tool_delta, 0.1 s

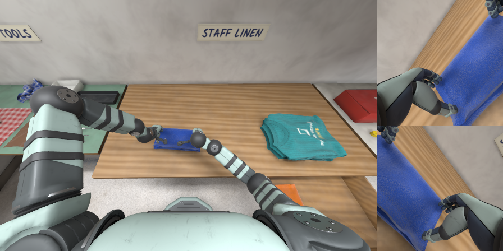R 38 660 360, 0 100 0, 8 0 100, 65, tips 13 0 105, 18 78 106, 3 78 106, -11 79 102. L -170 660 382, 0 100 0, -9 0 -100, 63, tips 12 -2 105, 18 -77 106, 4 -78 105, -11 -78 103. Base. Head 0 55. Camera 1517, 0 82 57, 100 0 0

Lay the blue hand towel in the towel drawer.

R500515503499500498511t500493500i500506500m500507500r500507500 L502490503500500498511t500507500i500494500m500494500r500493500 B500500500 E500499
